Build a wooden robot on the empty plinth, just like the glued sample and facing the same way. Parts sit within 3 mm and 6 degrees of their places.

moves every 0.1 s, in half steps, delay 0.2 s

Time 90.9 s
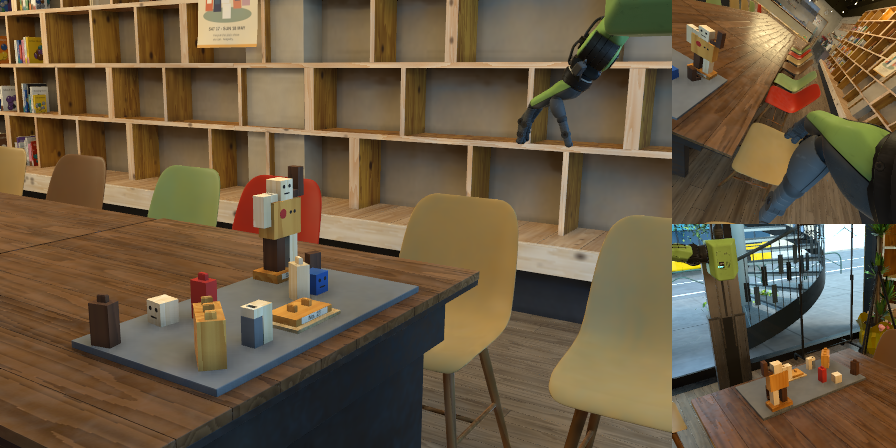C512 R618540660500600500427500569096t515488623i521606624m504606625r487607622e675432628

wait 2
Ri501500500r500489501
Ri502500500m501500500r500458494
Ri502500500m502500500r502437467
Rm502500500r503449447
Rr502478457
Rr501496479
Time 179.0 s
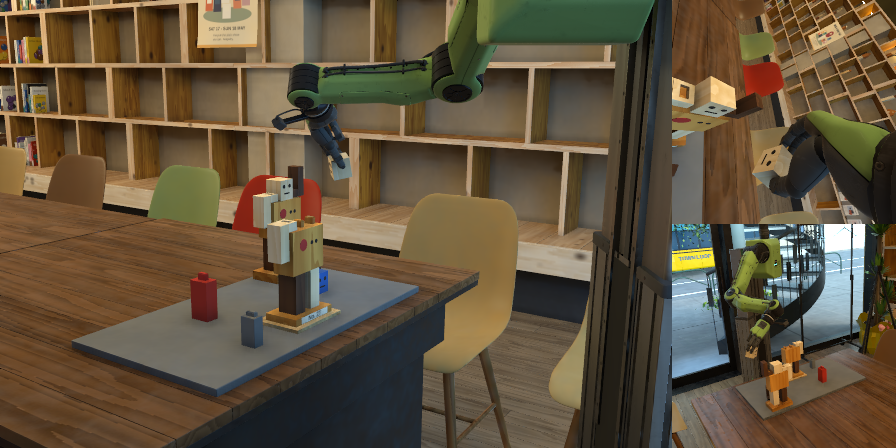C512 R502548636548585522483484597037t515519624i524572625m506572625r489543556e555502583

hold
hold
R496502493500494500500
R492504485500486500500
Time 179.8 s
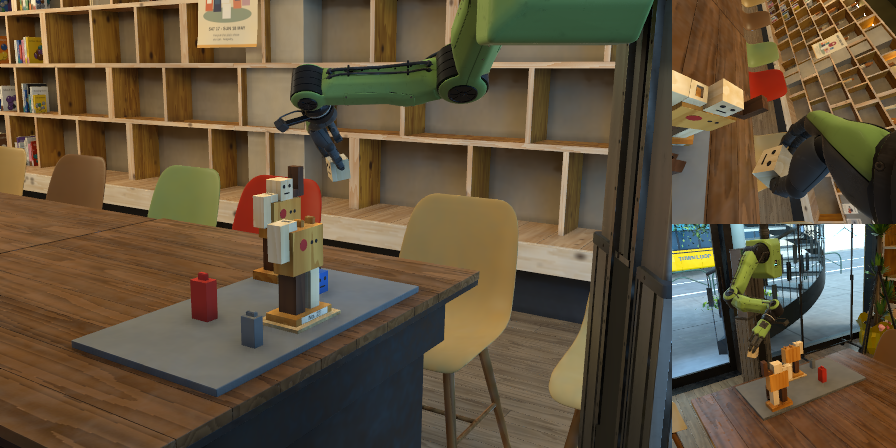C512 R500549633545585528471484594037t515520624i524572625m506572625r489543556e559502583

R482510462499464501500
R484508461500464500500
R484508461499464501500
R484508461499464501500
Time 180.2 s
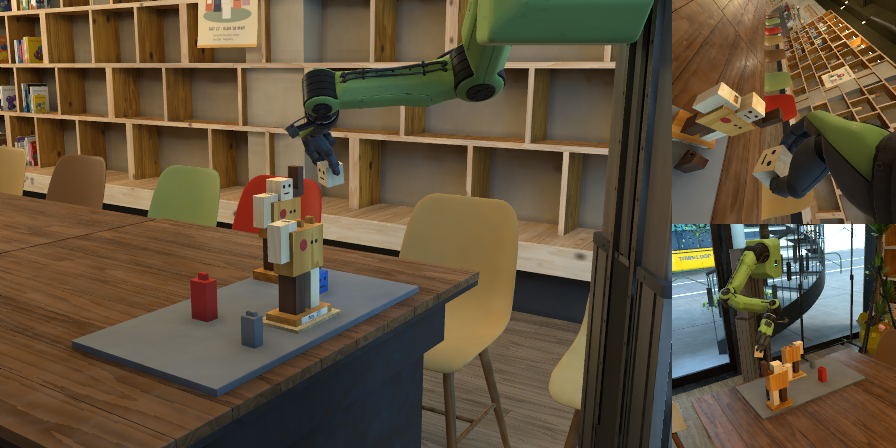C512 R496551625535585539448484584037t515520624i524572625m506572625r489543556e567501584

R484506461497464500500
R485506460497464500500
R485506460497464500500
R487504461497464500500
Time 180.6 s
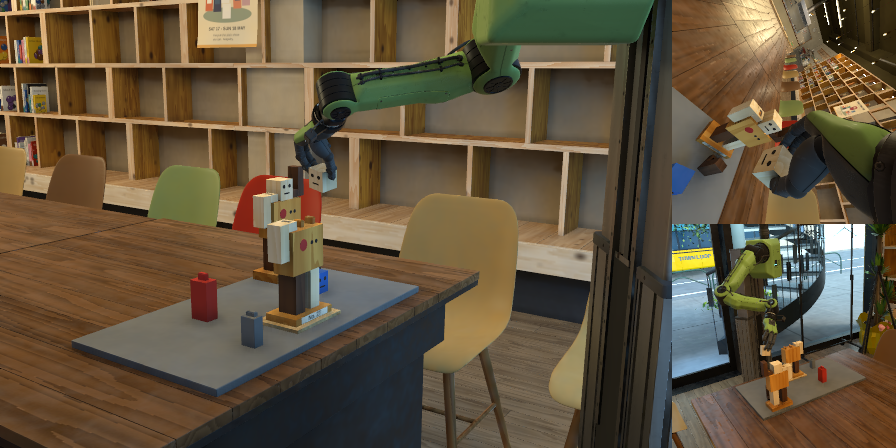C512 R493552618525586546429484569037t515520624i524572625m506572625r489543556e571498585

R488502460497464500500
R488502460497464500500
R488502460497464500500
R488500463497464500500
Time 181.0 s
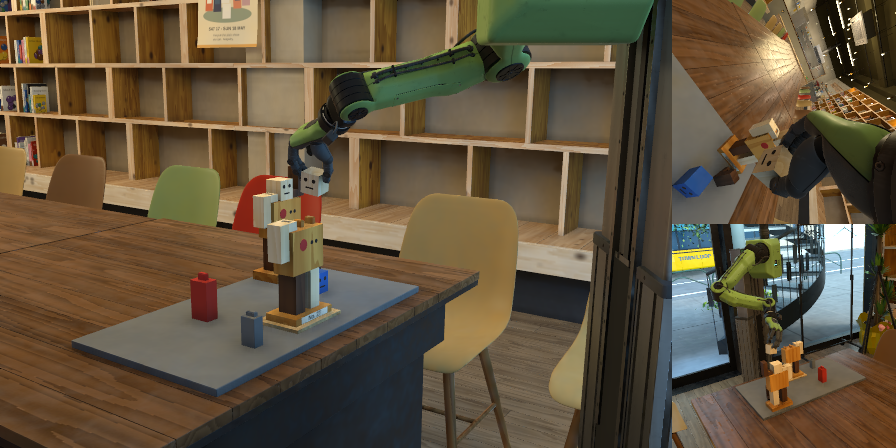C512 R489552610512586550413485547037t515520624i524572625m506572625r489543556e575492588

R488500463496464498500
R489498461496464498500
R489496461497464497500
R489496461497464497500
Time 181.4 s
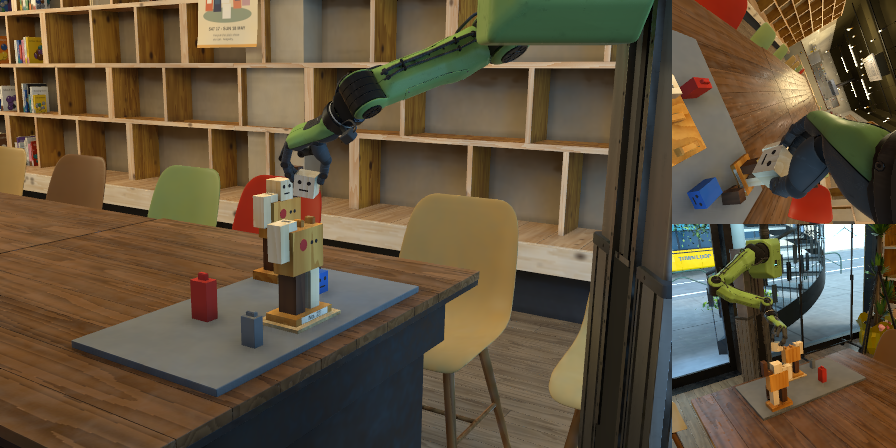C512 R485553600497587549402487518037t515520624i524572625m506572625r489543556e576481593

R488496463496464496500
R489494464496464496500
R488494465496464496500
R488494465496464496500
